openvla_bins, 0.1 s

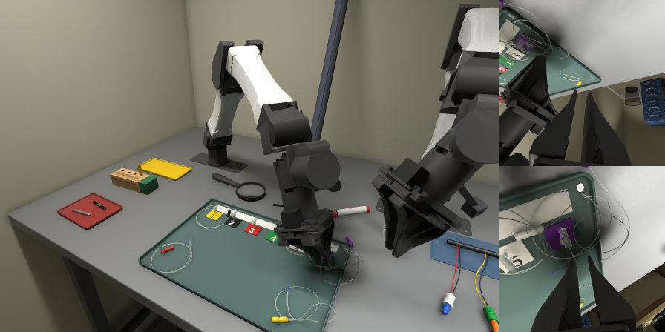R 139 167 531, 24 97 4, 80 -17 -58, 16. L 222 123 429, -56 78 28, 17 44 -88, 14. Camera 422, -1 -89 -46

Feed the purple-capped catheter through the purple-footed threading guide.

128 129 128 131 122 124 54 128 128 128 128 128 128 47
